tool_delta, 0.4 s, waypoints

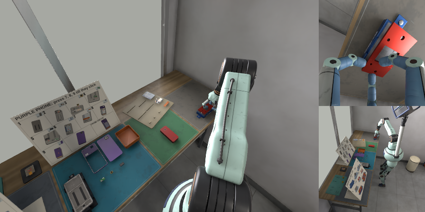R 353 736 690, -8 99 9, -68 -12 73, 32, tips 0 -22 131, 22 12 131, -22 12 131. Base. Camera 768, 0 72 69, 100 0 0

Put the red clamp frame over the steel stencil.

R500498509500500500485t500502498i484498492m516498492 B500500500
